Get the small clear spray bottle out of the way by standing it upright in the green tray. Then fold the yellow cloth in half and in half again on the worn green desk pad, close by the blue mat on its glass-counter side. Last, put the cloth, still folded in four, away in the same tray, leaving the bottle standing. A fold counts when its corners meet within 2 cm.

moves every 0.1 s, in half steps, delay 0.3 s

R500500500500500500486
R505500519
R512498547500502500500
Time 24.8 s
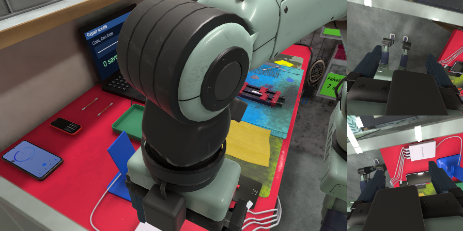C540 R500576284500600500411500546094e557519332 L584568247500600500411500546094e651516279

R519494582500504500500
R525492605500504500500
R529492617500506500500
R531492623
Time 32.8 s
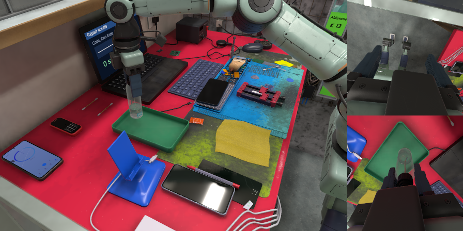C540 R464602395501600500456500590037e539544390 L584568247500600500411500546094e651516279

hold
hold
R500502500500500500540
R500502500500500500540
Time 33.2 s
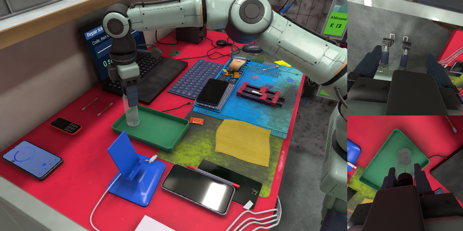C540 R463607395500600500456500590037e538547391 L584568247500600500411500546094e651516279

R500502500500500500537
hold
hold
hold
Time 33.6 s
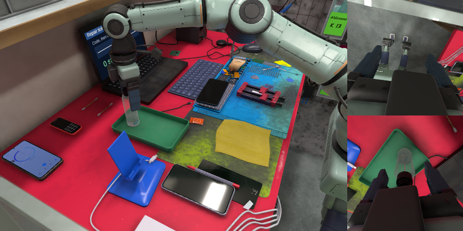C540 R463607395500600500456500590077e538547391 L584568247500600500411500546094e651516279

hold
hold
Re499506506
hold
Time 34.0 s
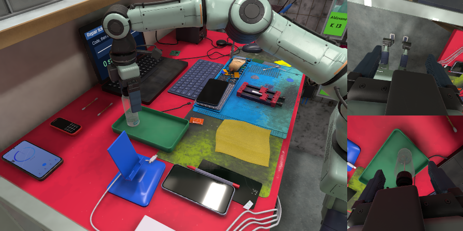C540 R463607395500600500456500590092e538547391 L584568247500600500411500546094e651516279

R512490506e510498523
R532472515e532472534
R557454521
R582444517
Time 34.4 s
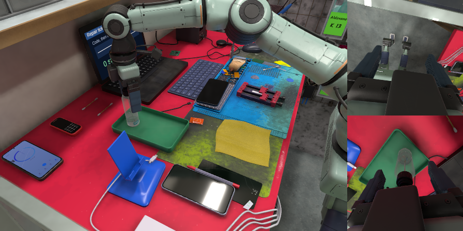C540 R463607395500600500456500590092e538547392 L584568247500600500411500546094e651516279

R591450502500508500500
R588462486499522498500
R589472473499534498500
R597474464499538498500
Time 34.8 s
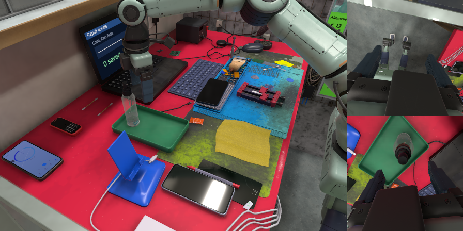C540 R476598398499600500457499590092e551534399 L584568247500600500411500546094e651516279

R606474460499538498500e591412464
R611474456499538498500e594428471
R611476456499538498500e597442484
R611474456499536498500
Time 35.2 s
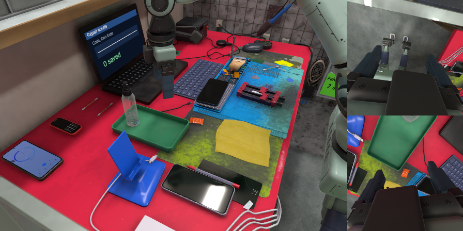C540 R493593393499600500477500597092e566518394 L584568247500600500411500546094e651516279

R613472456499536498500
R614470453499538498500
R614470453499538498500
R612470455500538500500
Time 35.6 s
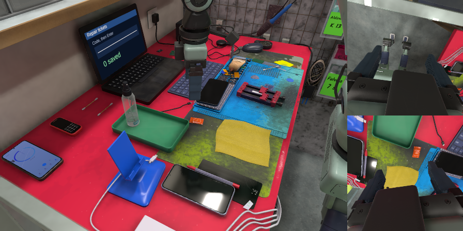C540 R513589384500600500500500600092e584508392 L584568247500600500411500546094e651516279

R613470456500538500500
R613470456499538498500
R612470458497536500500
R604472461499534498500
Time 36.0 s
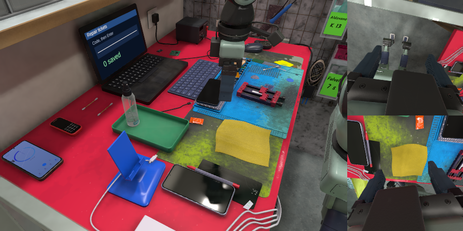C540 R530584377500600501521499598092e599506392 L584568247500600500411500546094e651516279

R582476468499528498500
R548486480
hold
hold
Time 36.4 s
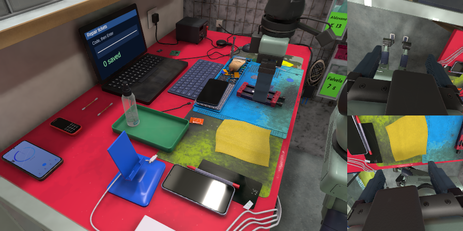C540 R550579370500600501542499591092e618507391 L584568247500600500411500546094e651516279

hold
hold
hold
hold
